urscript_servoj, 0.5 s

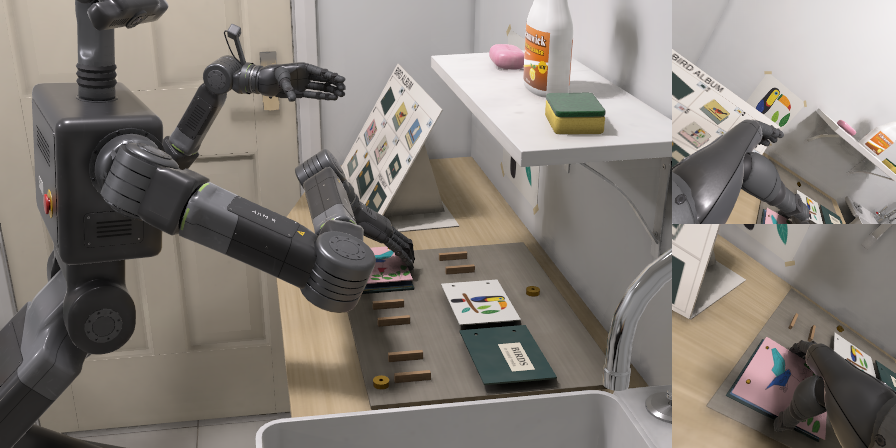R joints 67 38 -71 118 37 -96 91, 479 -127 809, -4 13 -99, 94 -34 -8, 96, tips -1 6 125, 21 122 114, 4 122 116, -13 123 112, -28 117 92. L joints 40 33 -8 129 59 -60 82, 483 100 1098, 17 -97 -18, -98 -15 -9, 96, tips 15 12 123, 21 -106 124, 4 -106 125, -13 -107 122, -28 -104 102. Torso joints 215. Base. Camera -217 -1505 1560, 38 83 -40, 90 -43 -3
servoj([1.1694, 0.6711, -1.2305, 2.0588, 0.6407, -1.6707, 1.5968]) # right
rq_move(0) # right
set_thumb([-0.001, 0.006, 0.125]) # right
set_index([0.021, 0.122, 0.114]) # right
set_middle([0.004, 0.122, 0.116]) # right
set_ring([-0.013, 0.123, 0.112]) # right
set_little([-0.028, 0.117, 0.092]) # right
servoj([0.6949, 0.5726, -0.1365, 2.2512, 1.0372, -1.0402, 1.4384]) # left
rq_move(0) # left
set_thumb([0.015, 0.012, 0.123]) # left
set_index([0.021, -0.106, 0.124]) # left
set_middle([0.004, -0.106, 0.125]) # left
set_ring([-0.013, -0.107, 0.122]) # left
set_little([-0.028, -0.104, 0.102]) # left
set_torso([0.215])
set_base([0.000, 0.000, 0.0000])

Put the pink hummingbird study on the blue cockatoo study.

servoj([1.1568, 0.6655, -1.2370, 2.0490, 0.6277, -1.6593, 1.6006]) # right
rq_move(26) # right
set_thumb([-0.001, 0.015, 0.126]) # right
set_index([0.021, 0.120, 0.116]) # right
set_middle([0.004, 0.121, 0.117]) # right
set_ring([-0.013, 0.121, 0.113]) # right
servoj([0.6954, 0.5721, -0.1372, 2.2495, 1.0373, -1.0399, 1.4377]) # left
set_base([0.000, 0.000, -0.0001])
